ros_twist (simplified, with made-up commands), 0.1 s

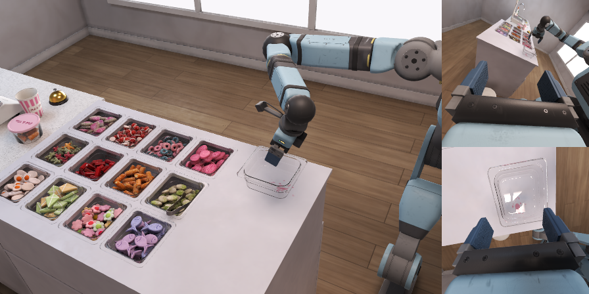R 400 -552 177, -11 -36 -93, -99 0 11, 94. L 581 124 272, 6 -100 -7, -97 -8 25, 94. Camera 1268 -170 966, -64 -43 -63, -50 86 -8

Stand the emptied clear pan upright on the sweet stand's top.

right_twist: {linear: {x: -0.001, y: -0.001, z: 0.000}, angular: {x: 0.00, y: 0.00, z: 0.00}}
right_gripper: {position: 0.094}
left_twist: {linear: {x: 0.000, y: -0.001, z: 0.000}, angular: {x: 0.00, y: 0.00, z: 0.00}}
left_gripper: {position: 0.094}
